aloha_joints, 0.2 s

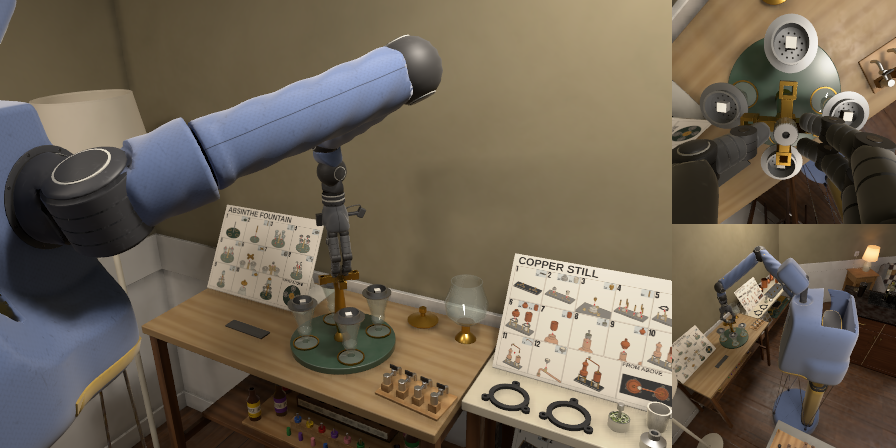R joints 112 43 -129 104 -64 10 -66, 760 -327 245, -1 0 -100, -83 -55 1, 30, tips 0 -27 177, 15 26 178, -15 26 178. Torso joints 904. Base. Camera -539 -864 891, 87 36 -35, 36 -93 -6
[1.952, 0.749, -2.252, 1.810, -1.112, 0.171, -1.150, 0.20, 0.000, -0.027, 0.177, 0.015, 0.026, 0.178, -0.015, 0.026, 0.178, 0.904, 0.000, 0.000, 0.000]

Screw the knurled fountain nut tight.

[1.983, 0.728, -2.306, 1.818, -1.071, 0.185, -1.575, 0.20, 0.000, -0.027, 0.177, 0.015, 0.026, 0.178, -0.015, 0.026, 0.178, 0.905, 0.000, 0.000, 0.000]
